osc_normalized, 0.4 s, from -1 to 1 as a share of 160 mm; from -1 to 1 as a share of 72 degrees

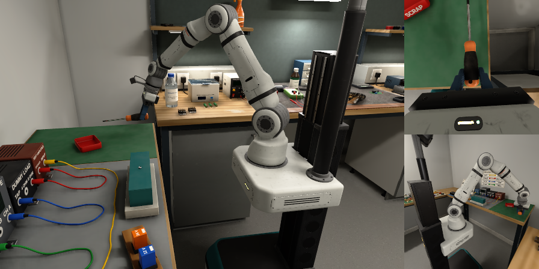R 537 -342 58, 36 3 -93, 8 -100 0, 33. Base. Camera 479 882 481, -17 -90 -39, -98 17 2

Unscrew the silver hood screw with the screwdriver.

[-0.309, 0.515, 0.173, -0.007, 0.087, -0.007, 0.55, 0.000, 0.000, 0.000]
